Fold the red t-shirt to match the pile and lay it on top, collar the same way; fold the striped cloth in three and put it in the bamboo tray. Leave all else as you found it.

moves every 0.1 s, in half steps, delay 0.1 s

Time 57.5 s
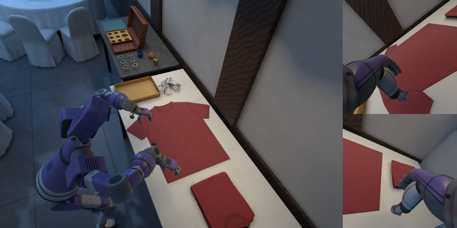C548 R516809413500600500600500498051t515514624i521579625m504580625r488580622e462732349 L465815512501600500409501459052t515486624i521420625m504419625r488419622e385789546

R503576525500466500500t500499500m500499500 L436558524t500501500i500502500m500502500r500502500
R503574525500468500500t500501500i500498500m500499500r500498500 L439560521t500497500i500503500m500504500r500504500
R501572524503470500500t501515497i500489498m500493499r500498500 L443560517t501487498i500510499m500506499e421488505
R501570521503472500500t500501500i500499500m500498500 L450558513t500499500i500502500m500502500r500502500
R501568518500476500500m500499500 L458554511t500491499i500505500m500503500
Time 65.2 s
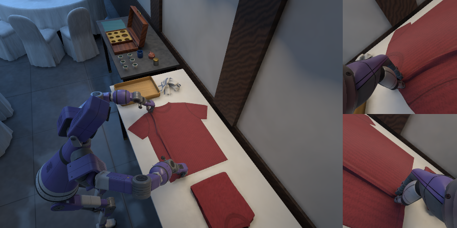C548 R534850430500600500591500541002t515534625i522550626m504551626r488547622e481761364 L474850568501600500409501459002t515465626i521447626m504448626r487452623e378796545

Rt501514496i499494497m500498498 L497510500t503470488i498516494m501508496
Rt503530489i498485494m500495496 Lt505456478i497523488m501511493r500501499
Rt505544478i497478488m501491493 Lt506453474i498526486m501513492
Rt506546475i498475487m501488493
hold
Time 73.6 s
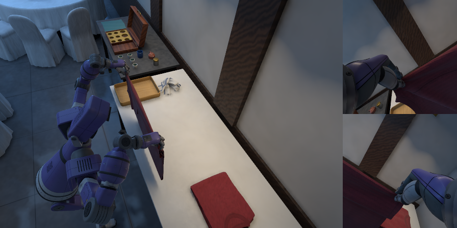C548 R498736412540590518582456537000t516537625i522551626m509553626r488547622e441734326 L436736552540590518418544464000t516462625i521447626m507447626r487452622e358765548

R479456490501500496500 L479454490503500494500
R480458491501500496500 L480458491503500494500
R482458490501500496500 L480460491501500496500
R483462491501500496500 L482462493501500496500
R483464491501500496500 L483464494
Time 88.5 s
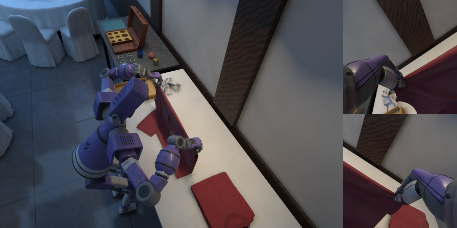C548 R552783436521597509589477539000t516537625i522551626m509553626r488547622e490760355 L490782577522597509411523461000t516462625i521447626m507447626r487452622e393774585

hold
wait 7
R508506503 L508506503
R517514509499500501500 L518514507499500501500
R521518510 L523518511500500503500
R524518510500500503500 L524518513500500503500
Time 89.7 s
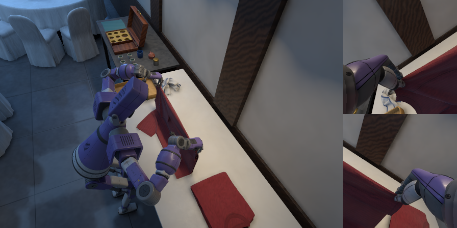C548 R555785437520598509590478539000t516537625i522551626m509553626r488547622e491758356 L493784578521597509411522460000t516462625i521447626m507447626r487452622e396775586

R525518509500500503500 L524518510500500503500
R525520511499500501500 L525520511500500503500
R527522513499500501500 L527522513497500503500
R528522511500500503500 L527522513497500503500
R528524511500500503500 L528524514500500503500
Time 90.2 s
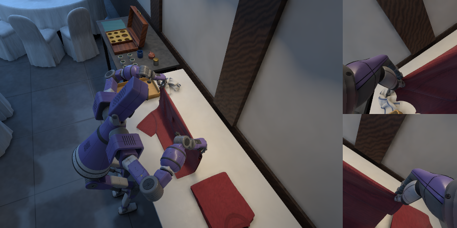C548 R563791440517598508590481539000t516537625i522551626m509553626r488547622e495752361 L500791581518598507410519460000t516462625i521447626m507447626r487452622e403779587

R528526511499500501500 L530526513500500503500
R531526511497500503500 L530526513500500503500
R532528513 L531528514500500503500
R531530514499500501500 L531528514499500501500
R531530514500500503500 L531530514499500501500
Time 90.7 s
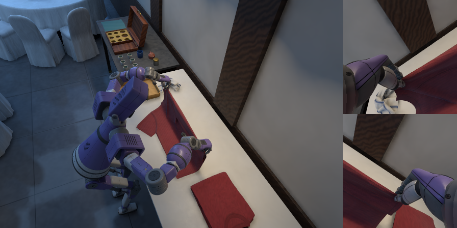C548 R570798443515599506590484539000t516537625i522551626m509553626r488547622e501747368 L508797584515599507410516460000t516462625i521447626m507447626r487452622e411783587

R532530513500500503500 L532532516499500504500
R532532513499500501500 L534532514
R534534514497500503500 L534534514500500503500
R534534514499500504500 L532536516499500504500
R534532514 L532534516
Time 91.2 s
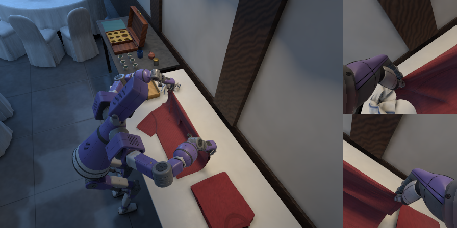C548 R579807447512599505591488540000t516537625i522551626m509553626r488547622e508746377 L517807588511599505409513460000t516462625i521447626m507447626r487452622e420787585

R532534513499500501500 L534534514499500501500
R532534513497500503500 L532536516500500503500e528508494
R534534514 L532536516499500504500
R534536514500500503500 L532534516
R532534513500500503500 L532534513499500501500
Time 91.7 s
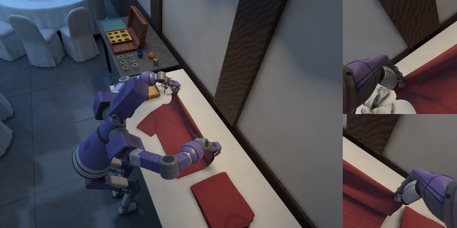C548 R588817452509600504591491540000t516537625i522551626m509553626r488547622e515748387 L526816592508600503409509460000t516462625i521447626m507447626r487452622e428791583

R532534513499500501500 L532536513500500503500
R532534513497500503500 L532536516500500503500
R532534513 L531534514500500503500
R531534511500500503500 L528532514499498504500
R528532511500500503500 L527532513
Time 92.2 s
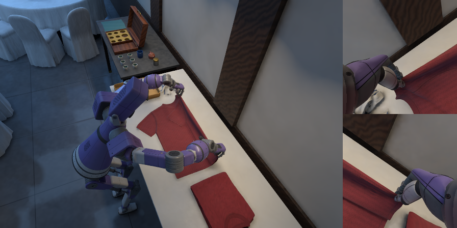C548 R597827456505600503591495540000t516537625i522551626m509553626r488547622e521753397 L536827597505600502409505460000t516462625i521447626m507447626r487452622e437794580

R527534510499500501500 L528534511499500501500
R525532511499500501500 L525534511499500501500
R525532511499500501500 L525532511500500503500
R525530509499500501500 L523532511500500503500
R523530509499500501500 L521530510
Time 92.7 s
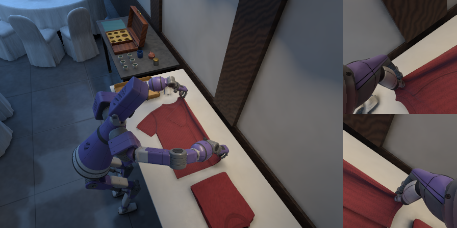C548 R604835458503600501591497540000t516537625i522551626m509553626r488547622e525761406 L542835599503600501408503460000t516462625i521447626m507447626r487452622e446796575

R520530509499500501500 L520528509499500501500
R518528507499500501500 L520528509
R518526507 L517528509501500501500
R518526507499500501500 L516526507501500501500
R516522510e503544520 L516522507499500501500
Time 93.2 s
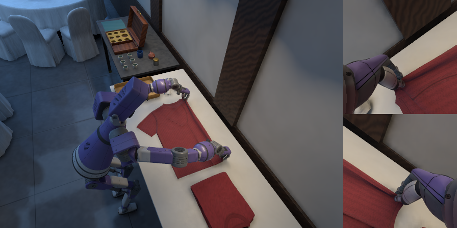C548 R609843461501600500591499540000t516537625i522551626m509553626r488547622e528770413 L547843602501600501408501460000t516462625i521447626m507447626r487452622e454797570

R514522506e501554510 L516520507
R510514499500502500500e500536503 L508512503
R503506497 L501506501
R500498500500500500500 L499500501
R500498500
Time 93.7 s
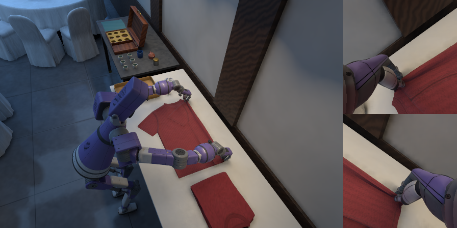C548 R611847461500600500592500540000t516537625i522551626m509553626r488547622e528778414 L550847603500600500408500460000t516462625i521447626m507447626r487452622e457796567

hold
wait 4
Rt505543476 Lt505457475i497526486
Rt503530486i498485493m496494496r499507501 Lt503470485i498516492m497506495r500494501
Rt500502497i500507499m495512500r499517501 Lt500498497i499494499m498491499r500486501
Rt499482500i500522500m496521499r500526500 Lt499519499i500480499m498479500r500476501
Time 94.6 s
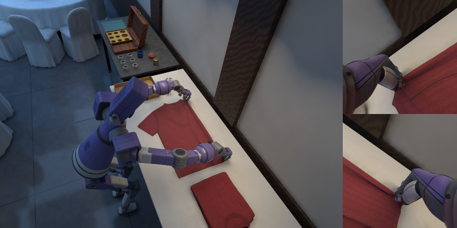C548 R611847462500600500592500540000t516539624i521553626m506555626r487554623e528778414 L550847603500600500408500460001t515461624i519445626m505444625r487447623e457797567

Rt499477500i500522500m498521499r500520500 Lt500524500i502480500m499482500r500476500
Rt499476500i499522499m499515499r501509499 Lt499524500i502480499m499484500r501485499
Rt500490500i499509499m500506500r501507499 Lt500510500i501492500m499493500r500493498
Rt500498500i500503500 Lt500502500i500498500m500497500r500498499
Rt500502500i500499500
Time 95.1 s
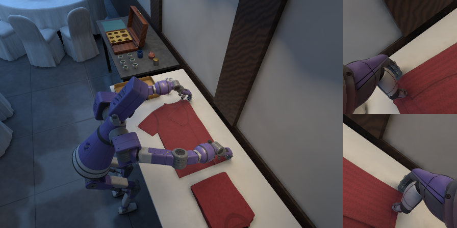C548 R611847461500600500592500540047t515516624i521577625m504577625r488575622e528778414 L549847603500600500408500460046t515484624i521423625m504423625r487424621e457796568

Rt500502500r500501500
Ri500499500 Lt500499500
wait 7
R500496500 L500496500
R500478500 L500478500
R501458499 L500456500501500501500
R501450499 L501448499
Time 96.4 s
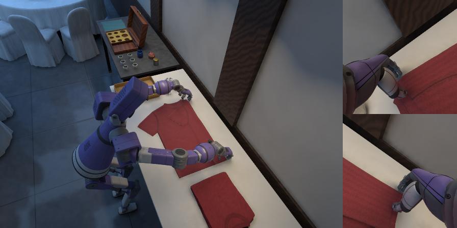C548 R611844462500600500592500540044t515517624i521576625m504577625r488577622e528775413 L550844603500600500408500460044t515483624i521424626m504423625r487423622e457795568

R499454499 L500452497
R490458496 L493458490
R477464491 L482466479e470492524
R463470483 L468472465
R448474476 L458474455
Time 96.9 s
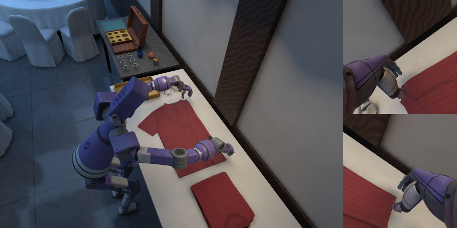C548 R608832460500600500592500540044t515517624i521576625m504577625r488577622e526766405 L547832599500600501408500460044t515483624i521424626m504423625r487423622e451792574

R436480473 L449482446
R431486470 L444486440
R432492471e472488432 L446492443
R439496476 L452496449
R466498486 L473498470
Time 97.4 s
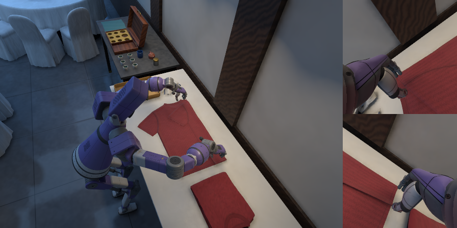C548 R591828452501600500592499540044t515517624i521576625m504577625r488577622e519761386 L533828584500600501408501460044t515483624i521424626m504423625r487423622e436795580

R489502494 L493500490
hold
hold
B499500500
B491498500
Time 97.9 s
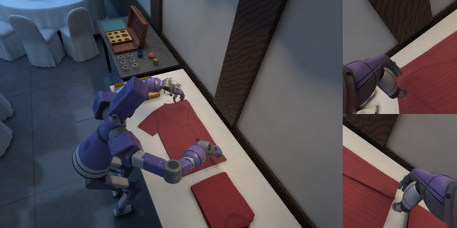C548 R588828451500600500592500540044t515517624i521576625m504577625r488577622e518761385 L531828582500600500408500460044t515483624i521424626m504423625r487423622e435795580

B477494499
B463490498
B453487498
B450487498
B453488498
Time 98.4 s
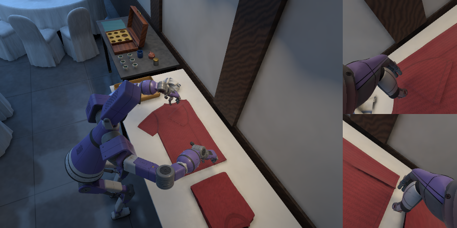C548 R574828439500600500592500540044t515517624i521576625m504577625r488577622e502761372 L517827570500600500408500460044t515483624i521424626m504423625r487423622e420795567

R501500504 B461490499
B476493499
B491497499
hold
hold
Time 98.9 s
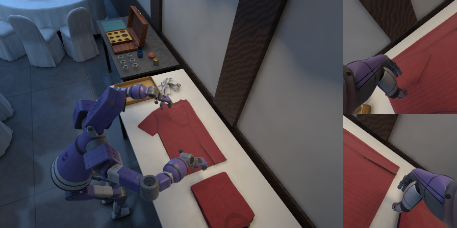C548 R562827428500600500592500539044t515517624i521576625m504577625r488577622e492761364 L506827559500600501408500461044t515483624i521424626m504423625r487423622e410795559

hold
hold
hold
hold
hold
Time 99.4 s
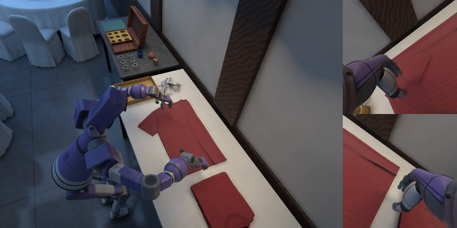C548 R562828429500600500592500539044t515517624i521576625m504577625r488577622e492760364 L506828560500600500408500461044t515483624i521424626m504423625r487423622e411795560

hold
R487504501 L479500487
R476512504 L459502473
R469514506 L446506466
R467516504 L439510462
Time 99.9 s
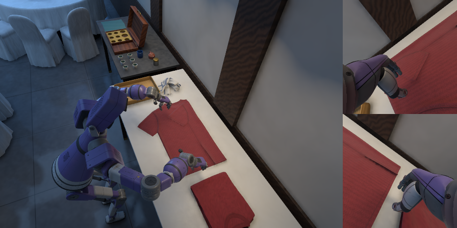C548 R558829430500600500592500539044t515517624i521576625m504577625r488577622e491761362 L499828555500600501408500461044t515483624i521424626m504423625r487423622e404795561

R463522503 L434514456
R459524504 L434516453
R459526504500498500500 L432520452499498501500
R460526503 L434522450
R462526501 L438526449e458492506
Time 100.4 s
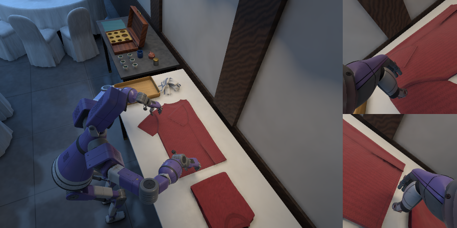C548 R547836431501600500592499540044t515517624i521576625m504577625r488577622e489763359 L481833542500600500408500460044t515483624i521424626m504423625r487423622e390795564

R463526500 L442530450
R465526498 L448532453
R467526498 L453534459
R473526498 L458536463
R479520499 L466532469
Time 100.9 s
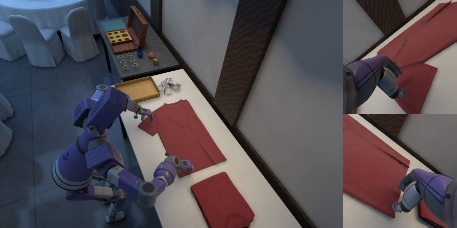C548 R539842431501600500592499540044t515517624i521576625m504577625r488577622e488766356 L468841531500600500408500460044t515483624i521424626m504423625r487423622e381796564

R487512499 L482518482500500500500
hold
hold
hold
hold
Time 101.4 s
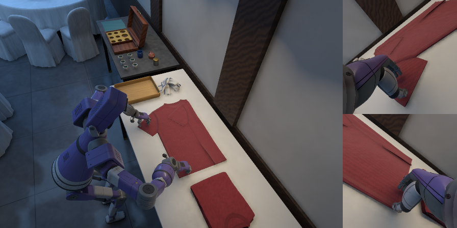C548 R537844430501600500592499540044t515517624i521576625m504577625r488577622e488767355 L464844528500600500408500460044t515483624i521424626m504423625r487423622e380796563

R500516506501500501500 L499520501
R499530510500500503500 L497536500
R499524507 L497526500
hold
L500500500
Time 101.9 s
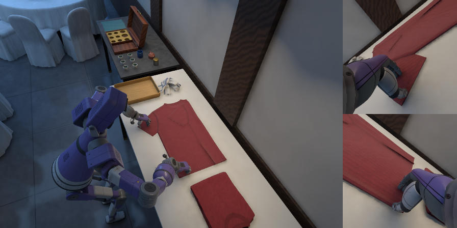C548 R536849432499600500592501540044t515518624i521576625m504577625r488577622e489768358 L464849528500600500408500460044t515483624i521424626m504423625r487423622e380798563

hold
hold
hold
R500502500 L500502500
R500504500 L500504500
R500506500 L500506500
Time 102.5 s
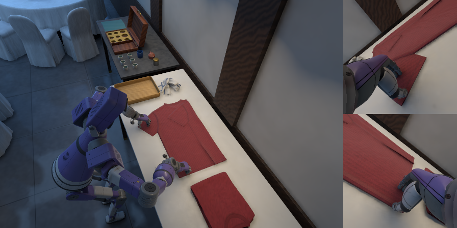C548 R536849432499600500592501540044t515518624i521576625m504577625r488577622e489768358 L464849528500600500408500460044t515483624i521424626m504423625r487423622e380798563

R500508500 L500508500
R500508500 L500508500
R500506500 L499506499
R500506500 L499508499
hold
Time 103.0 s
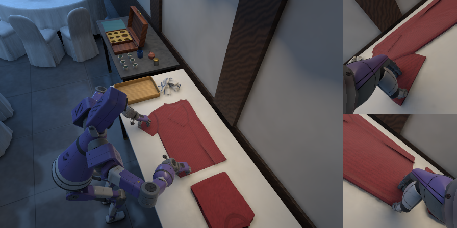C548 R536850432500600500592500540044t515518624i521576625m504576625r488577622e490769358 L464850528501600500408501460044t515483624i521424625m504424625r487423622e379798562

R499506499 L500506500
L500506500499500501500i501500500
hold
Lt501500501
hold
Lm500500501
hold
R500508500t500505500i500495500m500495500r500495500 Lt500494500i500505500m500505500r500505500
Lm500505500
R497506500i500495500r500495500 L499506499i500505500m500505500r500505500
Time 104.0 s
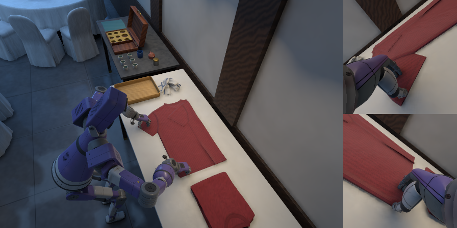C548 R537850432500600500592500540040t515519624i521574625m504574625r488574622e490769358 L464850528500600500408500460040t515481625i521426625m504426625r487426622e380798563

Rt500504500i500495500m500496500r500495500 Lt501494499i500505500m500505500r500505500
R499508499t500504500i500495500m500496500r500495500 Lt501494499i500505500m500505500r500505500
Rt500504500i500495500m500496500r500495500 Li500505500m500505500r500505500
Rt500504500i500495500m500496500r500495500 Lt500496500i500505500m500505500r500505500
Rt500504500i500495500m500496501r500495500 Lt500497500i500505500m500505500r500505500
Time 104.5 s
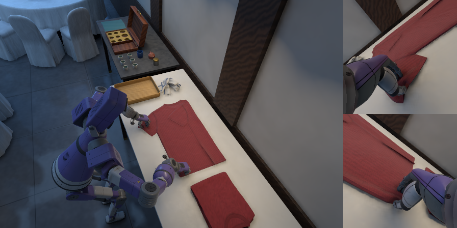C548 R537850432500600500592500540028t515525624i521568625m504568625r488566622e490769358 L464850528501600500408500460025t515474624i521434625m504434625r487434622e379798563

R499506499t500504500i500495500m500496501r500495500 Lt500497500i500505500m500505500r500505500
Rt500505500i500495500m500496500r500495500 Lt500496500i500505500m500505500r500505500
R499508499t500505500i500495500m500495500r500495500 Lt500496500i500505500m500505500r500505500
Rt500505500i500495500m500495500r500495500 Lt500496500i500505500m500505500r500505500
Rt500505500i500495500m500496500r500495500 L499508501t500496500i500506500m500505500r500505500
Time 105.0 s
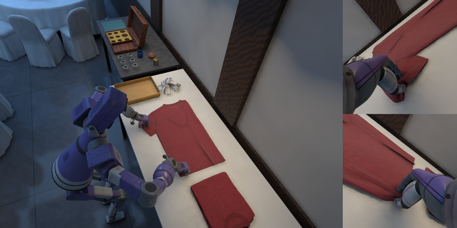C548 R537850432500600500592500540016t515531625i521561626m504562625r488559622e490769358 L464850528501600500408501460014t515469624i521440626m504440625r487441622e379798563

Rt500505500i500495500m500496500r500495500 Lt500496500i500506500m500505500r500505500
Rt500505500i500495500m500496500r500494500 L497506500t500496500i500506500m500505500r500506500
Rt500506500i500494500m500496501r500494500 Lt500496500i500506500m500505500r500506500
Rt500506500i500494500m500496501r500494500 Lt500495500i500506499m500505500r500506500
R497506497t500507499i500494499m500495500r500495499 Lt500495500i500506498m500505500r500505500
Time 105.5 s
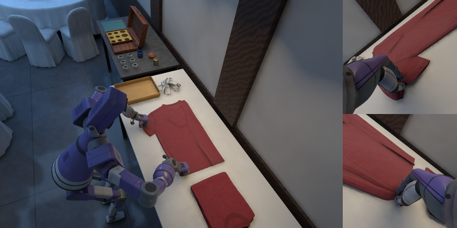C548 R537850432500600500592500540004t515536625i521554626m504555626r488550622e490769358 L464850528501600500408501460002t515465625i521449626m504448626r487450622e379798563

Rt500509499i500492498m500494500 Lt500494500m500505500
R499508499t500505499i500496499m500494500 Lt501491497i499506498m500502499
Rt500506498m500498499r500499500 Lt503475490i498515494m500507496
Rt501523492i499487495m500494497 Lt505461479i496524488m501511493
Rt503538482i498478490m501490494 Lt506457476i497526486m501513493
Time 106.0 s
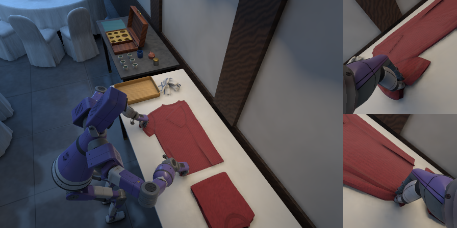C548 R536850432500600500592500540002t516536626i521553626m504552626r488547622e490769358 L464850528500600500408500460000t514463625i520450625m504451625r487453622e379798563

Rt506547473i497472485m501486492
Ri497472486 L500506500
Lt506459476
Rt505546474 Lm500512493
Ri497473486
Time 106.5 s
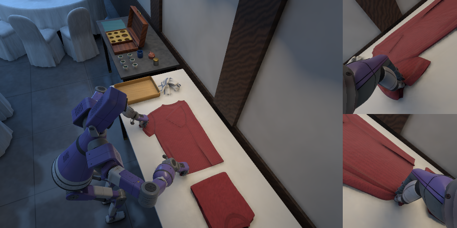C548 R536850432500600500592500540000t516537626i521551626m509552626r488547622e490769358 L464850528500600500408500460000t515462625i521450626m505451625r487453622e379798563

R499506499
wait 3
R500502500 L501490501
R500496500499498504500 L503472503
R501490499497498506500 L506460503500500503500
R503486500497500506500 L507456504
